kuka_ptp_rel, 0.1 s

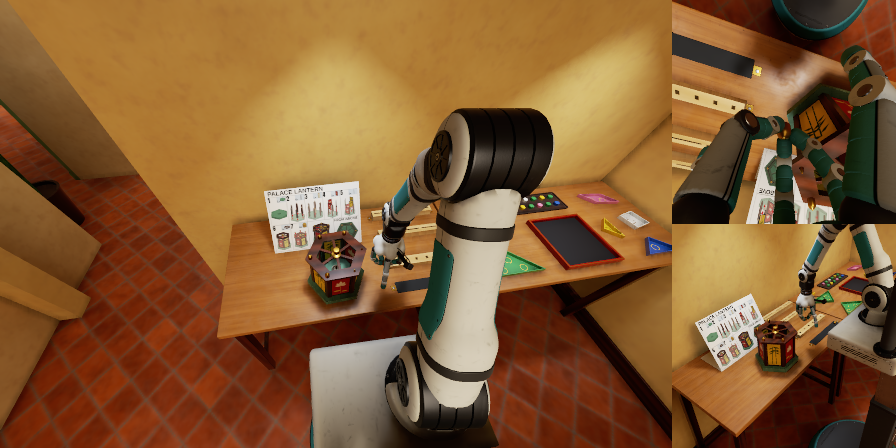R joints 8 24 129 -1 27 -62, 460 -55 1056, 1 -1 -100, 57 82 0, 10, tips 0 -13 145, 89 -29 145, 8 11 146, -7 11 146, -90 -29 145. Torso joints 873. Base. Camera 19 177 1816, 64 -8 -76, -13 -99 0

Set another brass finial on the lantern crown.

PTP_REL {A1 -2.95, A2 -1.89, A3 0.43, A4 -0.04, A5 1.46, A6 2.98}
GRIP(0.0)
